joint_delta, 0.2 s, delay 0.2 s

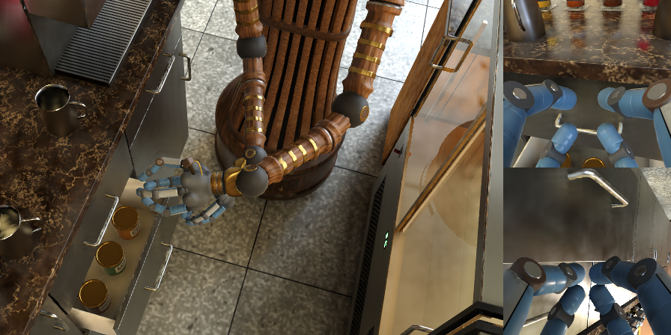R joints -68 14 54 79 -75 -54 26, 765 -166 687, 74 -54 -39, 65 48 59, 14, tips 0 -17 179, 17 0 178, 0 17 179, -17 0 178. L joints 2 47 -38 67 85 -52 75, 856 -241 1015, 24 -94 -24, -69 -34 64, 38, tips 0 29 179, 29 0 178, 0 -29 178, -29 0 179. Torso joints 313. Camera 1448 121 2325, -49 -8 -87, -26 96 6

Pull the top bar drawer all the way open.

R499499500507505497493501t500500500i500500500m500500500r500500500 L501503500503498499506501t500500500i500500500m500500500r500500500 T458
